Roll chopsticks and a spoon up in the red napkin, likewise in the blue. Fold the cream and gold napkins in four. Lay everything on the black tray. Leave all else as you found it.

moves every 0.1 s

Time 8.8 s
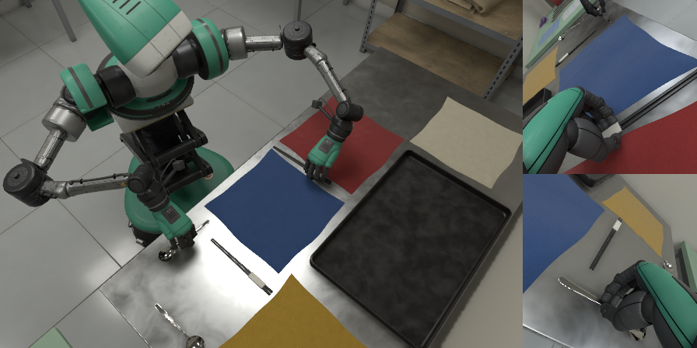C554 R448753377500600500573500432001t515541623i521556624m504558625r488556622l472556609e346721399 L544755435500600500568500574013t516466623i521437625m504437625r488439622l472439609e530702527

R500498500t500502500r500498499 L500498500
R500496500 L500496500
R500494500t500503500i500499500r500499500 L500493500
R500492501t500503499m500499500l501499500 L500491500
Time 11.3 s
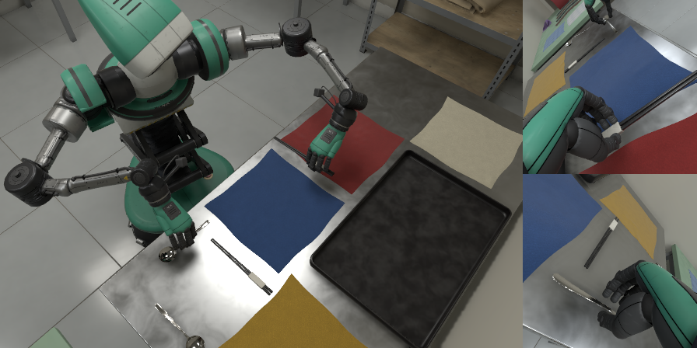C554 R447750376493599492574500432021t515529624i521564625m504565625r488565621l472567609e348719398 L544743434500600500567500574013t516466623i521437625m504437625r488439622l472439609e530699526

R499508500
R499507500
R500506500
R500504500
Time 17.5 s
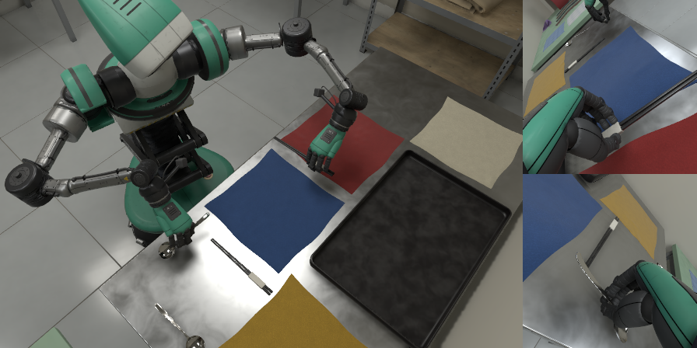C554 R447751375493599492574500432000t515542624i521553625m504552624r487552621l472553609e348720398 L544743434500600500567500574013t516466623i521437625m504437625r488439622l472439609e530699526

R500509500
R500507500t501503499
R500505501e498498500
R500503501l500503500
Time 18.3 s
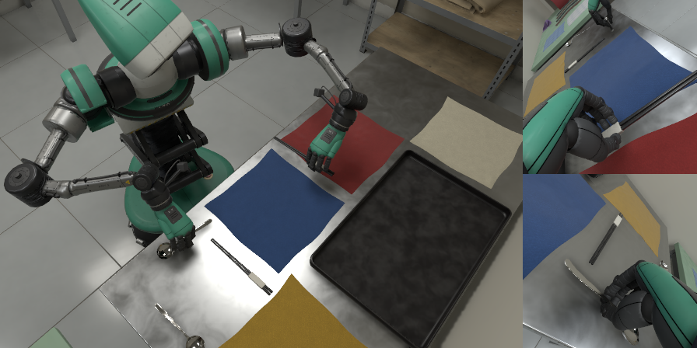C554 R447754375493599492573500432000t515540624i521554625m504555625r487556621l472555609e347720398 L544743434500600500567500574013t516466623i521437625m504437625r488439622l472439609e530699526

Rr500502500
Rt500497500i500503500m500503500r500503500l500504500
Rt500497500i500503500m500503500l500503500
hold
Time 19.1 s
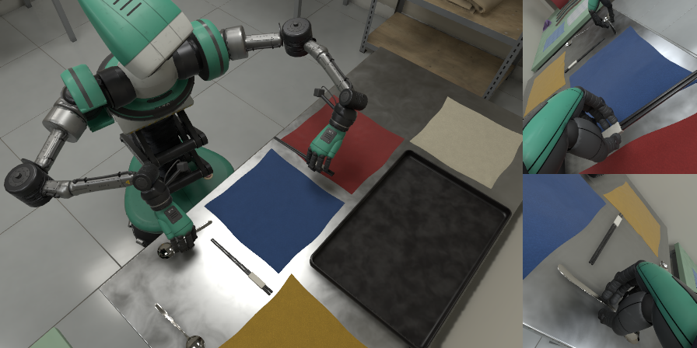C554 R447754375493599492573500432015t515532624i521562625m504562625r487562622l472565609e348720398 L544743434500600500567500574013t516466623i521437625m504437625r488439622l472439609e530699526

hold
Rt500497500i500503500m500503500r500503500l500503500
hold
hold
hold
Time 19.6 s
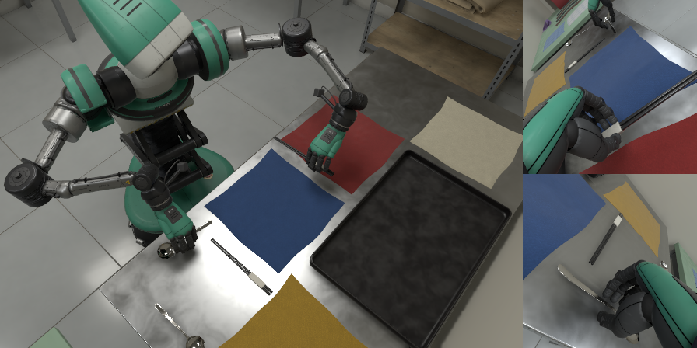C554 R447754375493599492573500432021t515529624i521565625m504565625r487565622l472567609e348720398 L544743434500600500567500574013t516466623i521437625m504437625r488439622l472439609e530699526

Rt500497500i500503500m500503500r500503500l500503500
hold
hold
hold
Rt500497500i500503500m500503500r500503500l500502500
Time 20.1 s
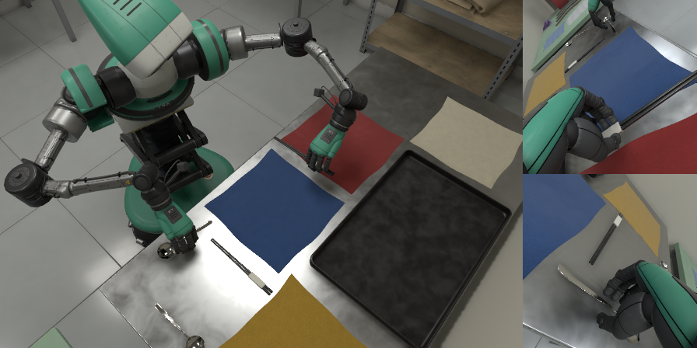C554 R447754375493599492573500432026t515526624i521568625m504567625r487568622l472570609e348720398 L544743434500600500567500574013t516466623i521437625m504437625r488439622l472439609e530699526

R499498500
R499495499l500502500
R499492499t501497500i500503500m500503500r500503500l500504500
R498491499
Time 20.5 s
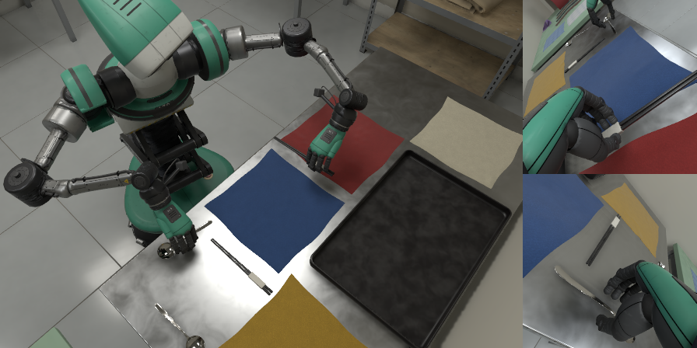C554 R447752375493599492574500432033t515523624i521571625m504571625r487572622l472574609e347720398 L544743434500600500567500574013t516466623i521437625m504437625r488439622l472439609e530699526

R498490499t500495500i500504500m500504500r500504500l500505500
R498489498t500497500i500502500m500502500r500502500l500502500
R498491497t500495500i500505500m500505500r500505500l500504500
R497493497t500498500i500502500m500502500r500502500l500502500
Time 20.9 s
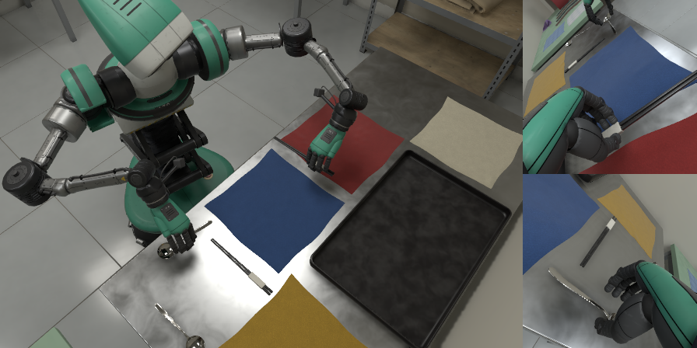C554 R446748374493599492574500432043t515518624i521576625m504576625r487577622l472578609e347718398 L544743434500600500567500574013t516466623i521437625m504437625r488439622l472439609e530699526

R496495496t500495500i500505500m500505500r500505500l500505500
R495497496t500497500i500502500m500502500r500502500l500502500
R495498495t500494500i500505500m500505500r500505500l501505500
R494498494t500498500i500502500m500502500r500502500l501502500
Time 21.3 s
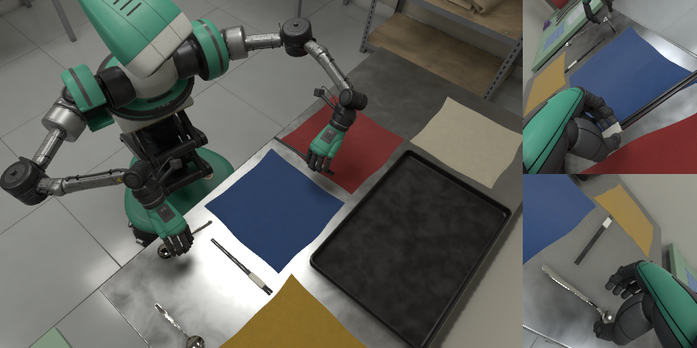C554 R444747372493599492574500432052t515513624i521580625m504580625r487581622l472583609e346718398 L544743434500600500567500574013t516466623i521437625m504437625r488439622l472439609e530699526

R493498493t500495500i500505500m500505500r500505500l501504500
R492499492t500498500i500502500m500502500r500502500l500501500
R491499491t500495500i499505500m500505500r500505500l500502500
R491499491
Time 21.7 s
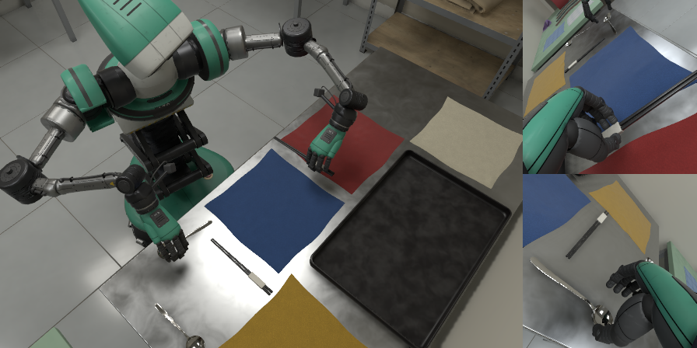C554 R440747368493599492573500432061t515509624i521585625m504585625r487585622l473586609e343718399 L544743434500600500567500574013t516466623i521437625m504437625r488439622l472439609e530699526

R495499495i500503500
Rl500501500
Rl500502500
hold
R499500500l500501500
R500502498500503500500
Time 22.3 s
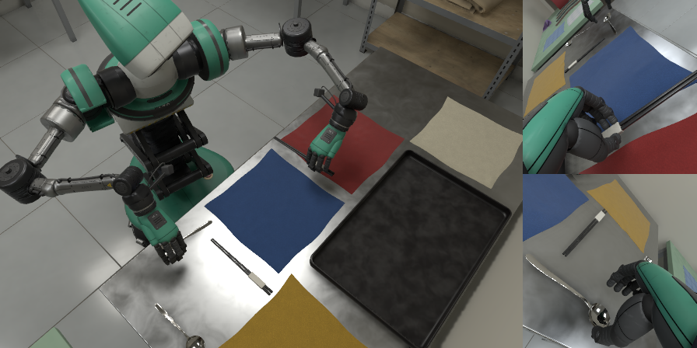C554 R439747367493599492573500432064t515507624i521586625m504586625r487587622l473589609e342718400 L544743434500600500567500574013t516466623i521437625m504437625r488439622l472439609e530699526

R501504497500505500500
R501505497500506500500
R501504498500505500500
R501504498500504500500
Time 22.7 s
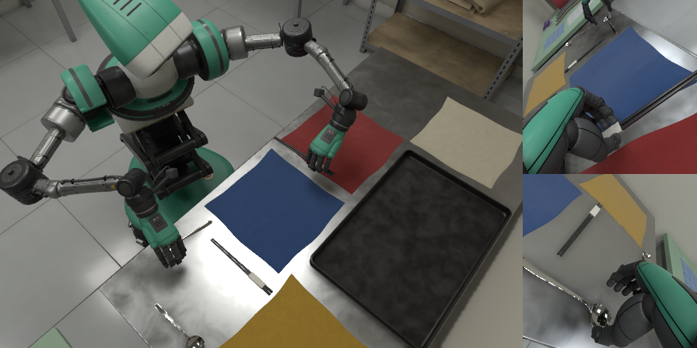C554 R440749366492599493568500427064t515507624i521586625m504586625r487587622l473589609e344719399 L544743434500600500567500574013t516466623i521437625m504437625r488439622l472439609e530699526

R501503499500503500500
R500503500
R500503500
R499503500
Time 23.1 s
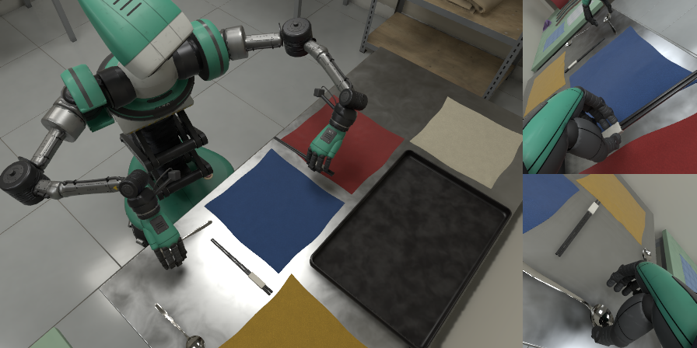C554 R440750366492599493566500425064t515507624i521586625m504586625r487587622l473589609e344719399 L544743434500600500567500574013t516466623i521437625m504437625r488439622l472439609e530699526

R500503500
R500502500
R500502501
hold
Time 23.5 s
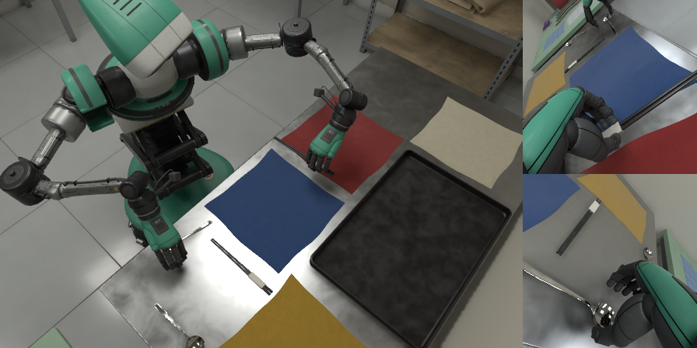C554 R440751366492599493566500425064t515507624i521586625m504586625r487587622l473589609e344720399 L544743434500600500567500574013t516466623i521437625m504437625r488439622l472439609e530699526

R500501500
hold
hold
hold
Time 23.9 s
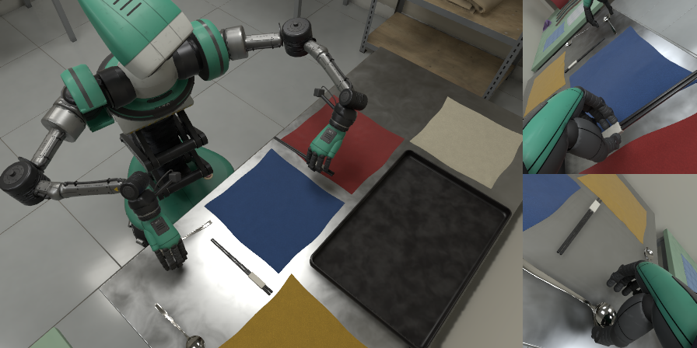C554 R440752366492599493566500425064t515507624i521586625m504586625r487587622l473589609e344720399 L544743434500600500567500574013t516466623i521437625m504437625r488439622l472439609e530699526

R497500503
R494499505
R494499504
R495499504
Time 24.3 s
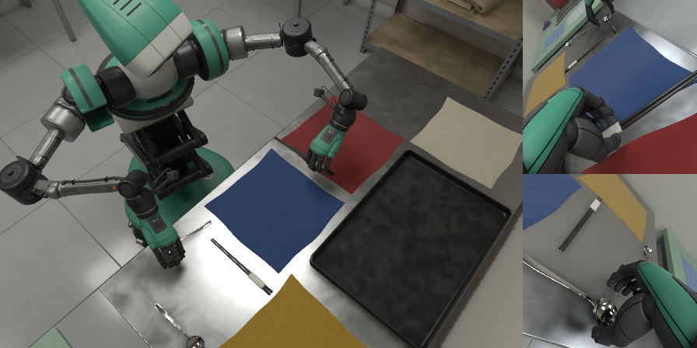C554 R438752367492599493566500425064t515507624i521586625m504586625r487587622l473589609e342720400 L544743434500600500567500574013t516466623i521437625m504437625r488439622l472439609e530699526

R496500504
R497500503t500501500i500499500r500499500l500499500
R498500502m500499500
R498500501t500502500i500498500m500498500r500498500l500498500
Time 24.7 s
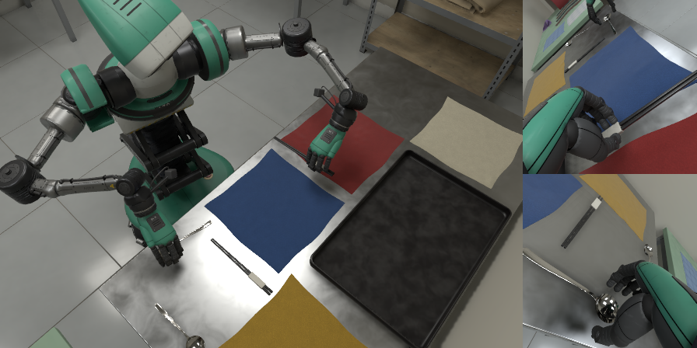C554 R437752368492599493566500425063t515508624i521586625m504586625r487586622l473588609e341720400 L544743434500600500567500574013t516466623i521437625m504437625r488439622l472439609e530699526

R499502501t500505500i500497500l500499500
R499503501t500502500m500498500r500498500l500499500
R499503501t500503500i500498500l500499500
R500503500t500499500
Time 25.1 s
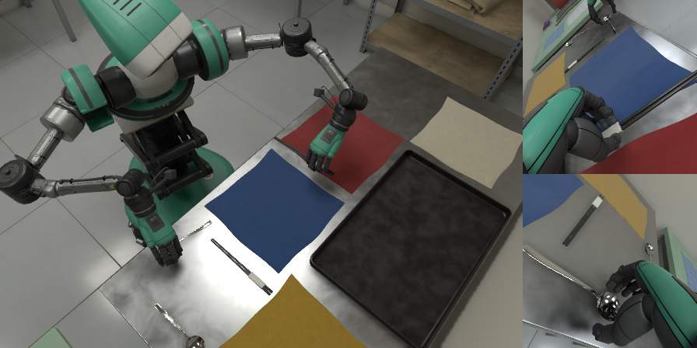C554 R437753369492599493566500425058t515511624i521583625m504584625r487584622l473586609e340720400 L544743434500600500567500574013t516466623i521437625m504437625r488439622l472439609e530699526

R500502500t500499500m500499500
Rt500499500
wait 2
Rt500502500i500498500m500499500r500498500l500498500
R501500500t500507500i500496500m500498500r500496500l500496500
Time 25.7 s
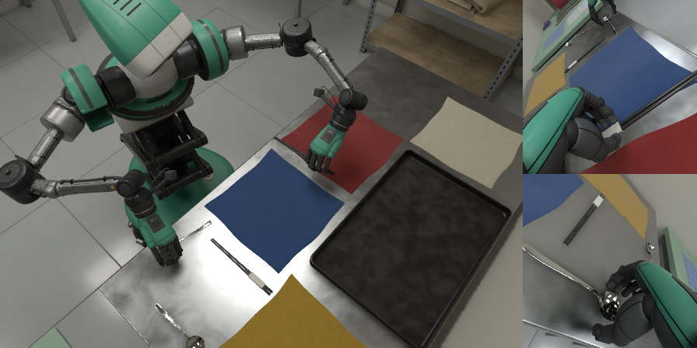C554 R437754369492599493566500425057t515511624i521582625m504583626r487584622l473585609e340720400 L544743434500600500567500574013t516466623i521437625m504437625r488439622l472439609e530699526

Rt500501500i500499500m500499500l500497500
Rt500504500i500498500m500498500
Rt501500500i500499500m500498500
Rt500503500i500498500r500498500l500499500
Rt500501500m500498500
Rt500503500i500498500r500497500l500497500
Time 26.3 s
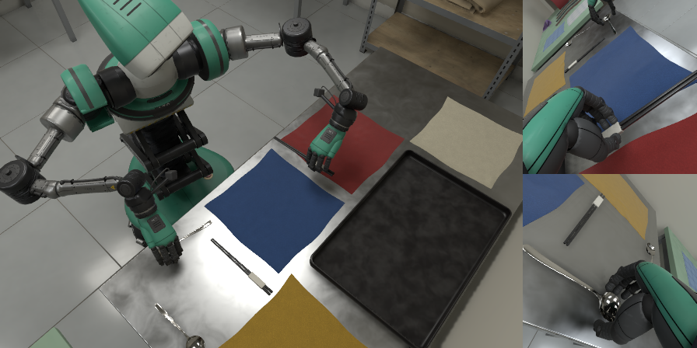C554 R437754368492599493566500425048t515516624i521578625m504580626r487579622l473581609e340720400 L544743434500600500567500574013t516466623i521437625m504437625r488439622l472439609e530699526

Rt500507499i500496500m500497499
Rt500501500i500499500m500499500
Rt500504500i500497500m500498500
Rt500499500i500499500m500498500r500498500l500498500
Rt500502500i500498500m500499500
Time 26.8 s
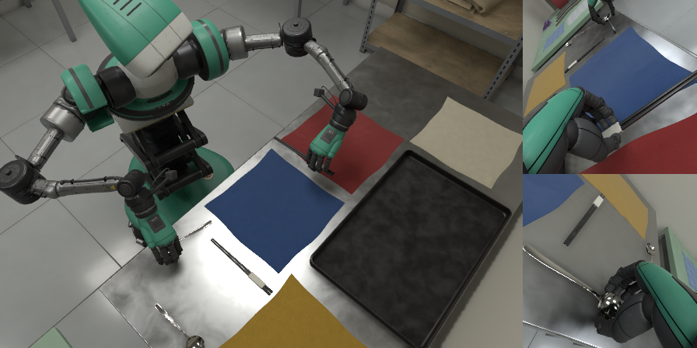C554 R437754368492599493566500425041t515520624i521575625m504577625r487577622l473578609e340720400 L544743434500600500567500574013t516466623i521437625m504437625r488439622l472439609e530699526

Rt500506499i500497499m500498499r500495500l500495500
Rt500511498i500495499m500497499
hold
Ri500495500m500495500r500498500l500498500
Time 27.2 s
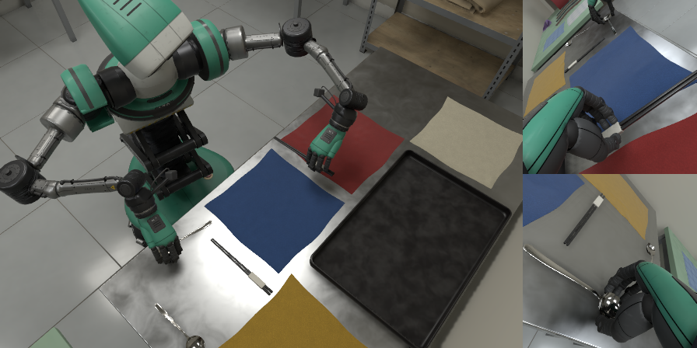C554 R437754368492599493566500425037t515523624i521573625m504577625r487572622l473573609e340720400 L544743434500600500567500574013t516466623i521437625m504437625r488439622l472439609e530699526

Rr500497499
Rt500509499m500494499
Rl500499500
Rt500508499m500496499
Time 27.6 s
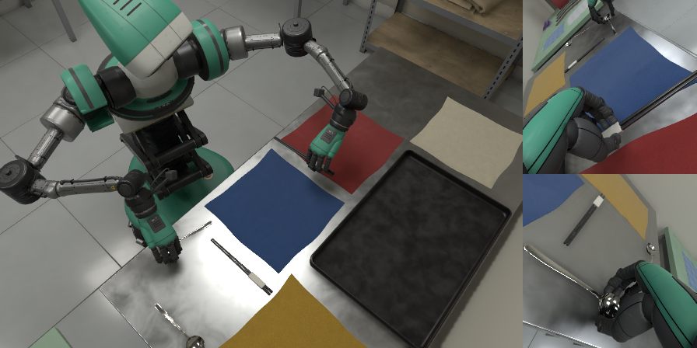C554 R437754368492599493566500425037t516522624i521571625m504576625r487571622l472572609e340720400 L544743434500600500567500574013t516466623i521437625m504437625r488439622l472439609e530699526

Rt500506499i500499500m500497500r501500500
Rt500504500m500498500
Rt499503500i499500500
Rt499502500
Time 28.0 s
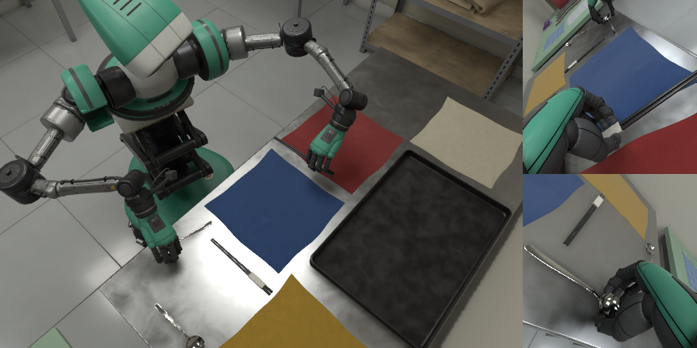C554 R437754368492599493566500425038t516521625i521572625m504576626r488571622l472572609e340720400 L544743434500600500567500574013t516466623i521437625m504437625r488439622l472439609e530699526

Rt499502499i500501500m501498499
Rt500504499i500499500
Rt500508498i500497499m501497499r499500500
Rt500512498i500495499m500496499
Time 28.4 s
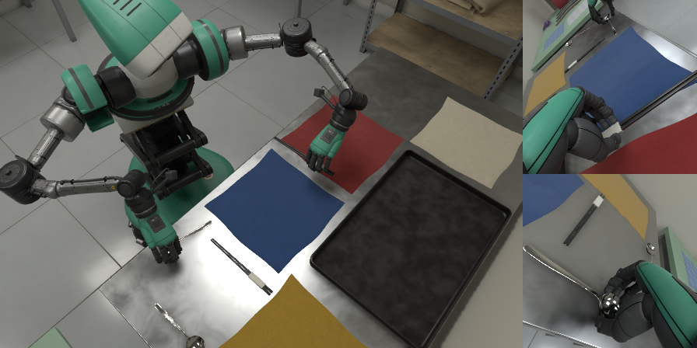C554 R437754368492599493566500425038t515521624i521572625m504576625r488571622l472572609e340720400 L544743434500600500567500574013t516466623i521437625m504437625r488439622l472439609e530699526

Rm500495499r500499500
Rl500499500
Rm500494499
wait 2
R500498500
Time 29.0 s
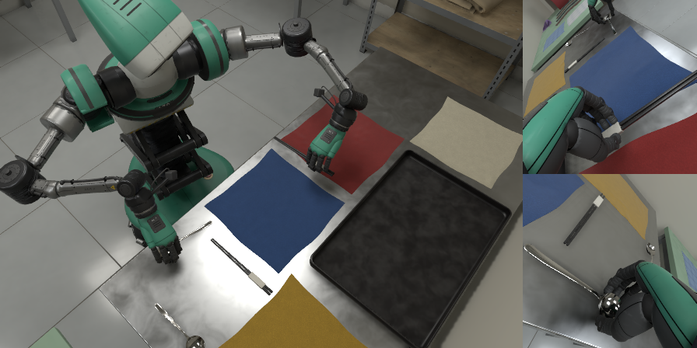C554 R437754368492599493566500425036t516523624i521571625m504576625r487572622l472571609e340720400 L544743434500600500567500574013t516466623i521437625m504437625r488439622l472439609e530699526

R500496500e500495500
R500495500
R500494501
R500494501
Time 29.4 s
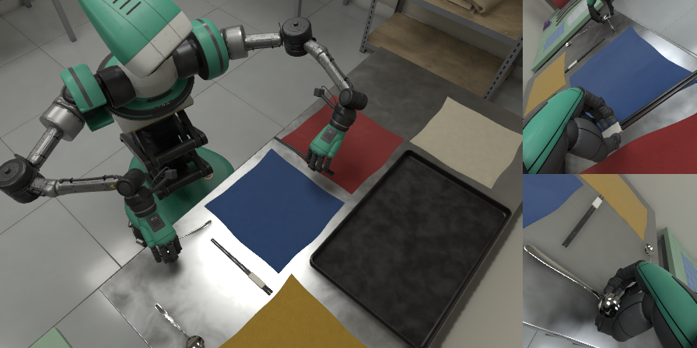C554 R437752369492599493566500425036t516522624i521571625m504576625r487572622l472571609e341719400 L544743435500600500567500574013t516466623i521437625m504437625r488439622l472439609e530698526

R500493500
R500492500
R500491500
R500490501
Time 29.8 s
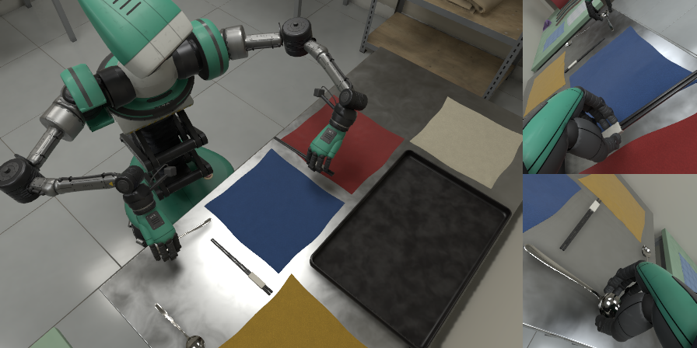C554 R437749368492599493566500425036t516522624i521571625m504576625r487572622l472571609e341718400 L544743434500600500567500574013t516466623i521437625m504437625r488439622l472439609e530698526

R500491501
R500494500
hold
hold
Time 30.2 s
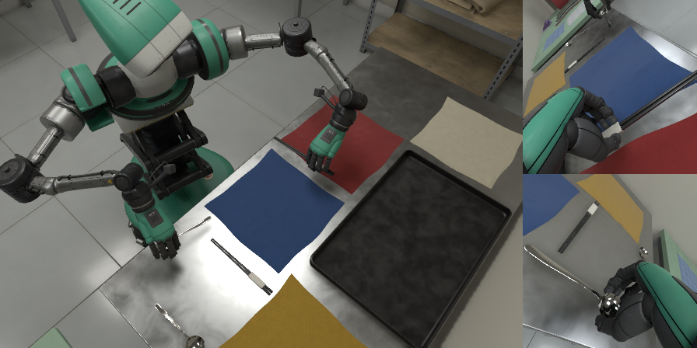C554 R437747368492599493566500425036t516522624i521571625m504576625r487572622l472571609e342717400 L544743434500600500567500574013t516466623i521437625m504437625r488439622l472439609e530698526

hold
B500502501
B499510504
R500499501 B499520509
B498531513
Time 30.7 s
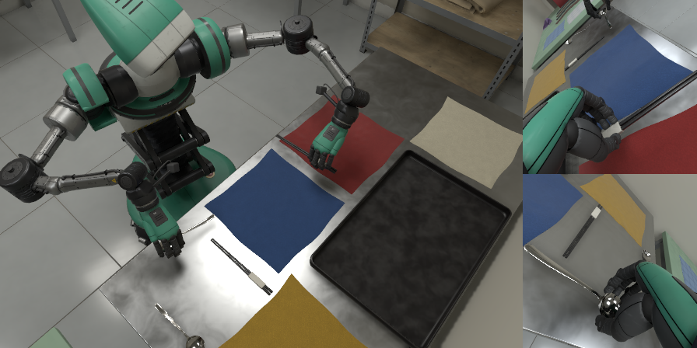C554 R440747370492600494567500425036t516522624i521571625m504576625r487572622l472571609e346717402 L546743437500600501567499574013t516466623i521437625m504437625r488439622l472439609e533698530

B497540517
L502500502 B496549520
B496555523
B496559525
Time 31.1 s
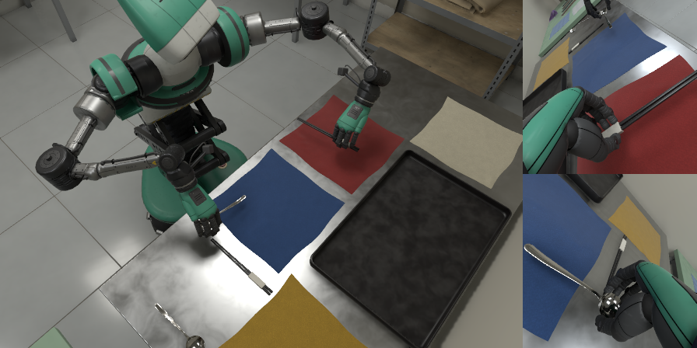C554 R467747387493599493571500430036t516522624i521571625m504576625r487572622l472571609e369717412 L569743460500600500562500578013t516466623i521437625m504437625r488439622l472439609e548698551

B495561527
B495562527
B495562526
B495559525
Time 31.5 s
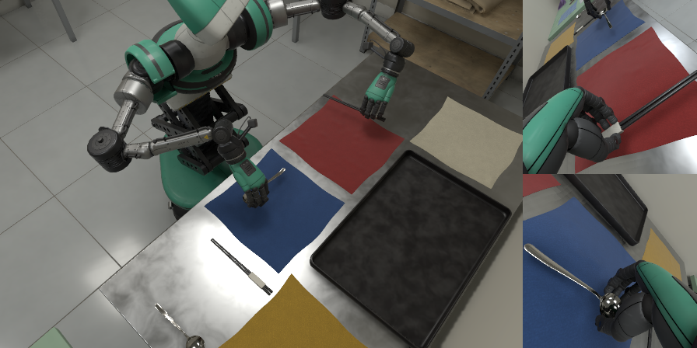C554 R498746410493599492577500436036t516522624i521571625m504576625r487572622l472571609e399717427 L594743492500600500555500583013t516466623i521437625m504437625r488439622l472439609e566698580

B495554524
B496548521
B497540517
B498531513
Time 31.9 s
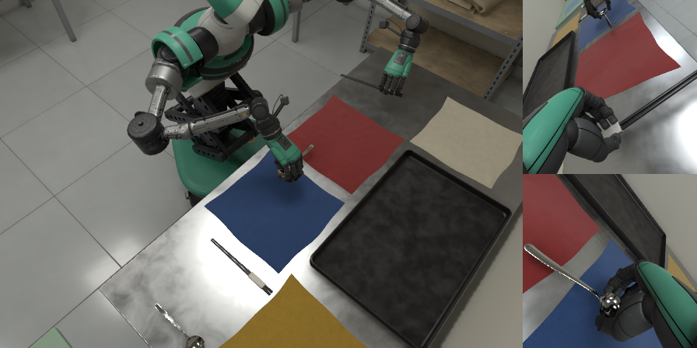C554 R522746431493599491581500441036t516522624i521571625m504576625r487572622l472571609e422717441 L612743518500600500550500587013t516466623i521437625m504437625r488439622l472439609e578698604

B499521509
B500510504
hold
hold
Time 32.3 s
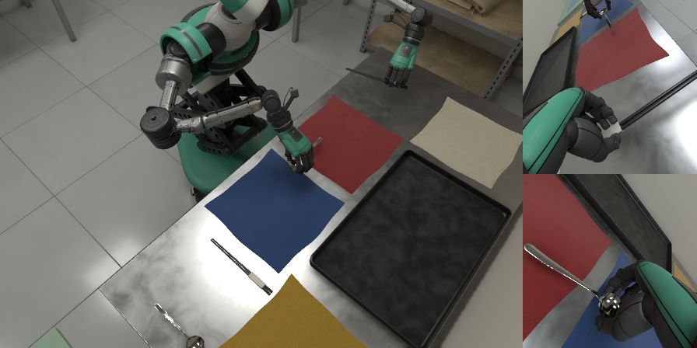C554 R528746437493599491582500442036t516522624i521571625m504576625r487572622l472571609e427717445 L617743525500600500549500587013t516466623i521437625m504437625r488439622l472439609e582698611

L496494500500497500500 B500500500
L495489503500493500500
L495486505500491500500
L494487503500491500500
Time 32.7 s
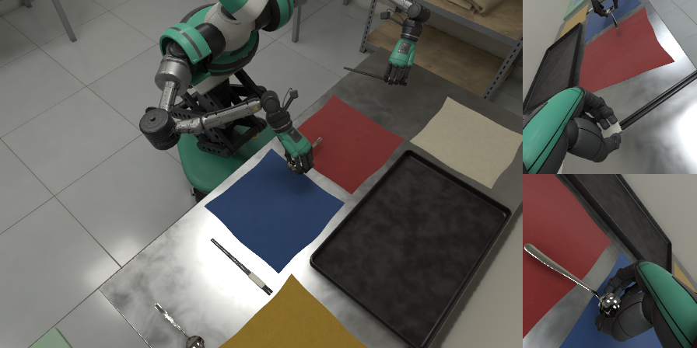C554 R528746436494599491582500442036t516522624i521571625m504576625r487572622l472571609e427717445 L615739526500600500541500591013t516466623i521437625m504437625r488439622l472439609e581697614

Rt499511498 L494487502500492500500
L494486502500492500500
L494486503500492500500
L494488503500492500500
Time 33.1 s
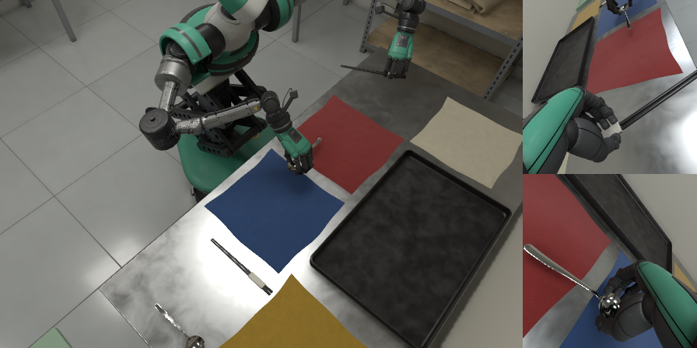C554 R528747436494599492582500442036t515523624i521571625m504576625r487572622l472571609e427717445 L613734527500600500530500596013t516466623i521437625m504437625r488439622l472439609e579696619

L497493501
L499497500
hold
L500499500500500500500
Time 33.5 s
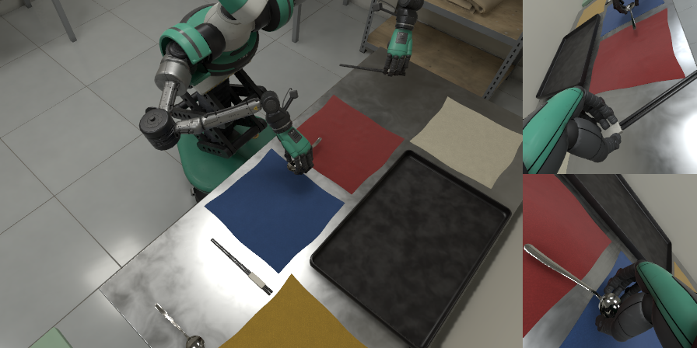C554 R528747436494599492582500442036t515523624i521571625m504576625r487572622l472571609e427717445 L612732527500600500525500597013t516466623i521437625m504437625r488439622l472439609e578695620

hold
L500499501
L501499503500499500500
L503498506500498500500
L504496509500497500500
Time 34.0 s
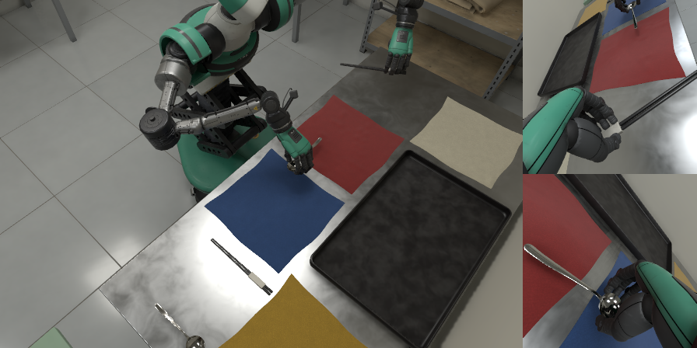C554 R528747436494599492582500442036t515523624i521571625m504576625r487572622l472571609e427717445 L613731528500600500524500597013t516466623i521437625m504437625r488439622l472439609e578695621

L505495511500496500500e496496508
L507494514500495500500e495493509
L508493516500494500500e494494511
L509493518500493500500e493495513
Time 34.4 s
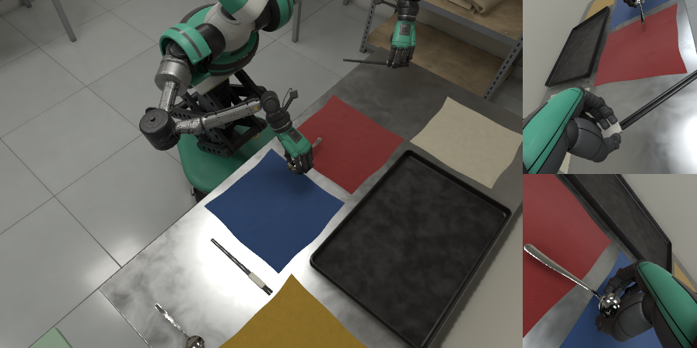C554 R528747436494599492582500442036t515523624i521571625m504576625r487572622l472571609e427717445 L616729535500600500515500599013t516466623i521437625m504437625r488439622l472439609e576693625

L510493521500492500500e493496514
L510492523500492500500e492497515
L509493524501491499500e491498516
L509494525501491500500e491499516
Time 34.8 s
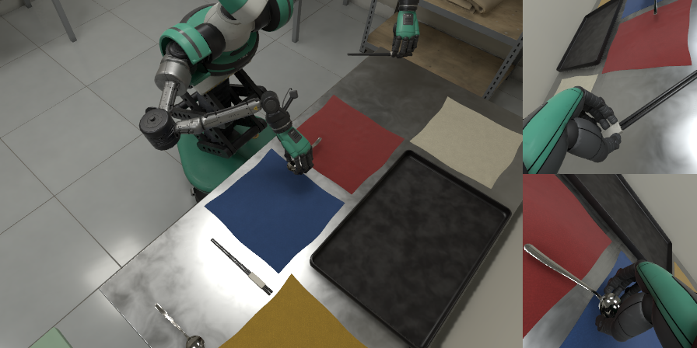C554 R528747436494599492582500442036t515523624i521571625m504576625r487572622l472571609e427717445 L620726545501600500502500600013t516466623i521437625m504437625r488439622l472439609e573692632

L509494525500490500500e490500517
L508495526500490500500e490502517
L506497526501490500500e490505517
L506497524501490500500e490504516
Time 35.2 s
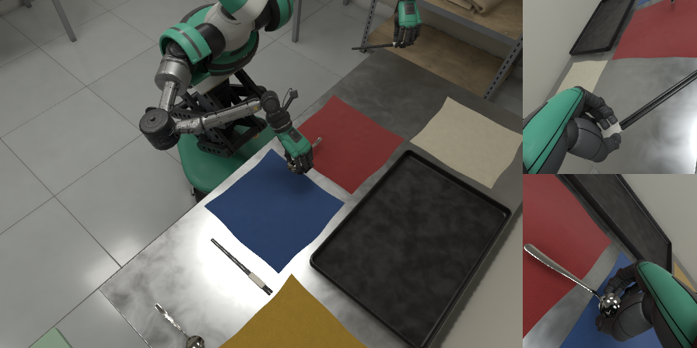C554 R528746436494599492582500442036t515523624i521571625m504576625r487572622l472571609e427717445 L624724556500600500487500599013t516466623i521437625m504437625r488439622l472439609e568693640

L504499522500491500500e490505515
L503500521500491500500e491508514
L503501519501492500500e493512512
L502502516501493500500e495513510
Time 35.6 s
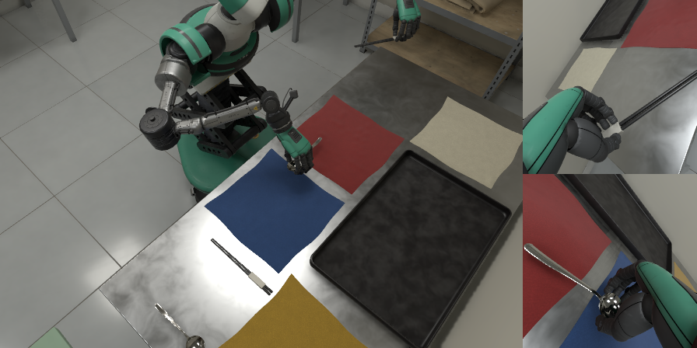C554 R528747436494599492582500442036t515523624i521571625m504576625r487572622l472571609e427717444 L625725565500600500474500597013t516466623i521437625m504437625r488439622l472439609e565697646

L500503513500493500500e495513509
L499502509500494500500e496512507
L499502506500496500500e499513504
L499502504501497500500e497505504
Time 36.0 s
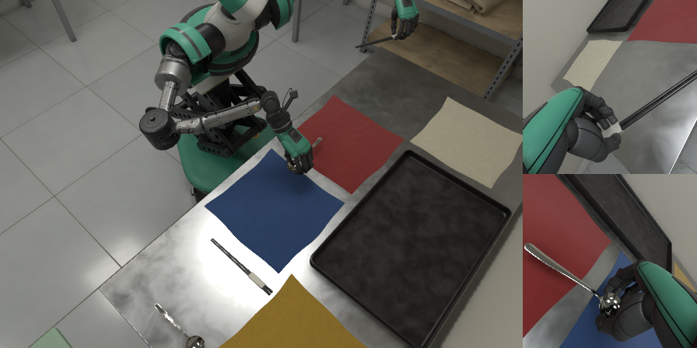C554 R528746436494599491582500442036t515523624i521571625m504576625r487572622l472571609e427717445 L625726569500600500467500594013t516466623i521437625m504437625r488439622l472439609e564704648

L498503505501496500500e493493506
L497507505501495500500e489486508
L494508502500493499500e487488510
Rt499511497m501493498l500499500 L491512496500493500500e493502507
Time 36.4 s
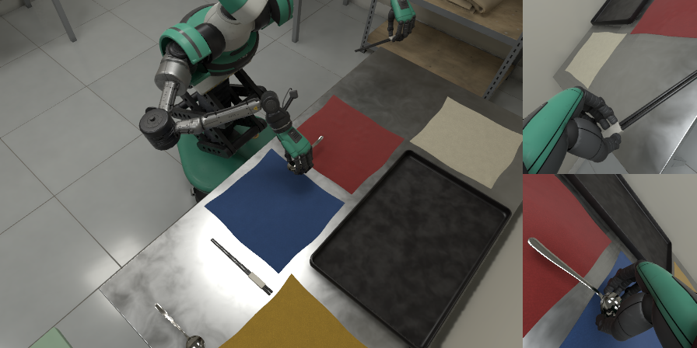C554 R528747436494599492582500442034t515524624i521570625m504575625r487572622l472571609e427717445 L623729570501600501458500591013t516466623i521437625m504437625r488439622l472439609e560700651

L492509491499495500500e501513502
L493506489500497500500e505515498
L493503488e506514497
L493502488500499500500e507513496
